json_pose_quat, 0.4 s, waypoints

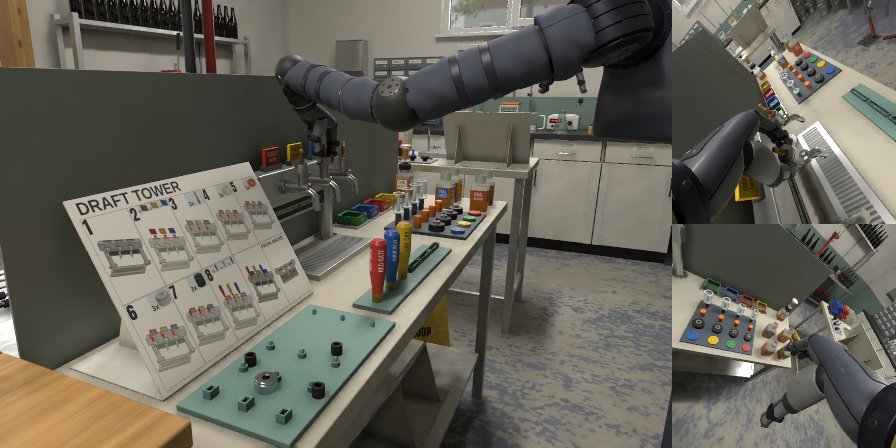R 419 -380 1226, 0 0 -100, 100 0 0, 96, tips 15 -12 123, 21 106 124, 4 106 125, -13 107 122, -28 104 102. L 657 287 1070, -1 -1 -100, -34 94 0, 24, tips 16 -24 124, 24 -63 125, 6 -64 125, -10 -41 57, -22 -41 51. Base. Camera -282 1060 1233, 73 -63 -26, -65 -76 0
{"right": {"position": [0.419, -0.380, 1.226], "rotation": [0.000, 0.707, 0.707, 0.000], "gripper": 0.096, "thumb": [0.015, -0.012, 0.123], "index": [0.021, 0.106, 0.124], "middle": [0.004, 0.106, 0.125], "ring": [-0.013, 0.107, 0.122], "little": [-0.028, 0.104, 0.102]}, "left": {"position": [0.657, 0.287, 1.070], "rotation": [0.004, 0.171, -0.985, 0.003], "gripper": 0.024, "thumb": [0.016, -0.024, 0.124], "index": [0.024, -0.063, 0.125], "middle": [0.006, -0.064, 0.125], "ring": [-0.010, -0.041, 0.057], "little": [-0.022, -0.041, 0.051]}, "base": [0.000, 0.000, 0.000]}

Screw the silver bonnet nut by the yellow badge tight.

{"right": {"position": [0.420, -0.379, 1.226]}, "left": {"rotation": [0.002, 0.086, -0.996, 0.004], "gripper": 0.028, "thumb": [0.015, -0.022, 0.124], "index": [0.024, -0.065, 0.125], "middle": [0.006, -0.066, 0.125], "little": [-0.021, -0.041, 0.051]}}
